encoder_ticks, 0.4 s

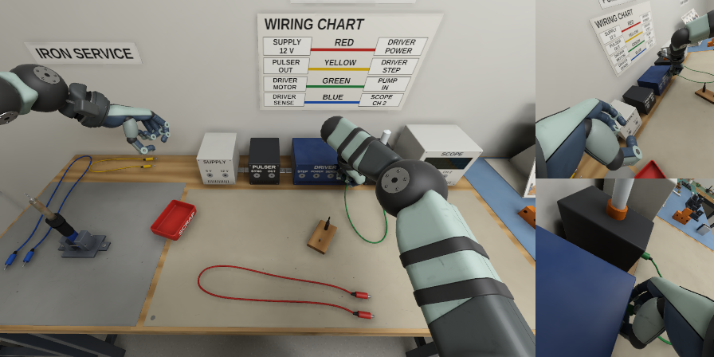R joints 104 3 37 37 71 -28 56, 657 -243 35, 34 28 -90, -21 -91 -36, 0, tips 9 32 88, 15 50 92, 5 38 52, -9 36 46. L joints 154 37 12 88 -3 -49 -26, 540 236 259, -19 -40 -90, -90 43 -1, 12, tips 14 -22 91, 14 -56 92, 6 -37 63, -8 -34 56. Torso joints 636. Base. Head 0 45. Camera 135 0 569, 70 0 -71, 0 -100 0
3228,2083,2474,2471,2857,1725,2683,0,9,32,88,15,50,92,5,38,52,-9,36,46,3806,2469,2189,3045,2018,1492,1748,12,14,-22,91,14,-56,92,6,-37,63,-8,-34,56,636,0,0,2048,2048,2561

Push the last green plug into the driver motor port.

3238,2086,2476,2478,2857,1728,2677,0,9,31,88,15,50,93,5,38,53,-9,36,47,3816,2474,2182,3059,2014,1486,1738,12,14,-22,91,15,-56,91,6,-37,63,-8,-34,56,636,0,0,2048,2048,2561
